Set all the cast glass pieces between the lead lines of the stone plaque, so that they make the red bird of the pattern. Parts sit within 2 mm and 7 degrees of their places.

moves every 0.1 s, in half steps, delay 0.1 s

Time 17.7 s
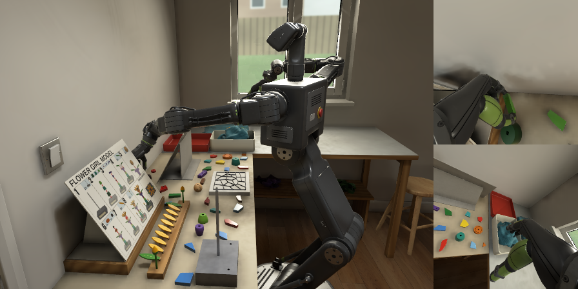C518 R554583683500600499418501557096t515488623i521606624m504606625r487607622l472604602e651534662 L405639576500600500587500549030t515485624i515424626m506456567r490459560l479460554e462568522

L593484474499546498500
L611496473499552498500e505484412
L617500479501554497500e509486423
L618502485501554497500e512496433
L617502491501554497500e513498442
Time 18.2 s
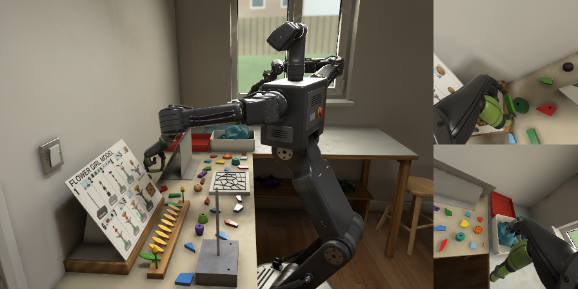C518 R554583683500600499418501557096t515488623i521606624m504606625r487607622l472604602e651533662 L429635570500600500599500510030t515485624i515424626m506456567r490459560l479460554e462563499

L618502497502554499500e512500456
L617500502500554500500e508500470
L614500506499554498500e505500485
L611500513499552498500
L610498520501552497500
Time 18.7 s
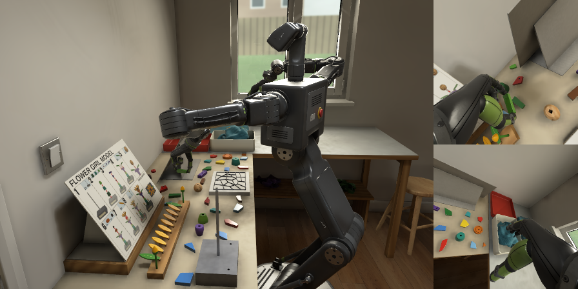C518 R554583683500600499418501557096t515488623i521606624m504606625r487607622l472604602e651534662 L460635570500600500592500461030t515485624i515424626m506456567r490459560l479460554e464563489

L611500524501554497500
L607500531500554500500
L608500535500554500500e488508555
L606506541499554498500e486508568
L607516547501554497500e488516580
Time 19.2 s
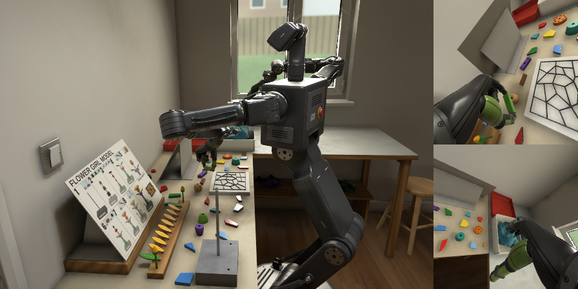C518 R554583683500600499418501557096t515488623i521606624m504606625r487607622l472604602e651534662 L489635577500600499563500422030t515485624i515424626m506456567r490459560l479460554e463565497

L606532552502552499500e496534594
L602544557502552499500e505540601
L597552560500552500500e514542605
L588556558500550500500e519538597
L571554547502542499500e524534578
